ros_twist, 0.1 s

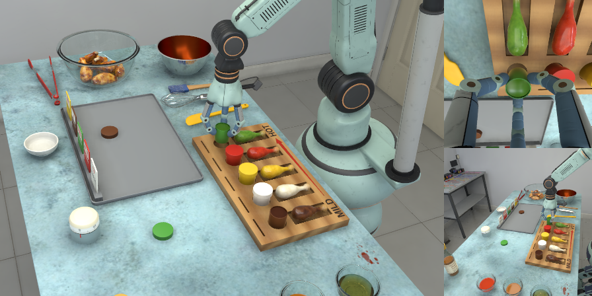R 311 -30 72, 0 2 -100, 51 86 2, 34, tips 0 -25 146, 22 13 147, -22 12 146. Base. Camera 822 978 871, -36 -71 -61, -91 41 7

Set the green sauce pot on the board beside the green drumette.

twist: {linear: {x: 0.000, y: 0.000, z: 0.000}, angular: {x: 0.00, y: 0.00, z: 0.00}}
gripper: {position: 0.019}
thumb: {thumb_x: 0.000, thumb_y: 0.000, thumb_z: 0.000}
index: {index_x: 0.000, index_y: 0.000, index_z: 0.000}
middle: {middle_x: 0.000, middle_y: 0.000, middle_z: 0.000}
cmd_vel: {linear: {x: 0.000, y: 0.000}, angular: {z: 0.00}}
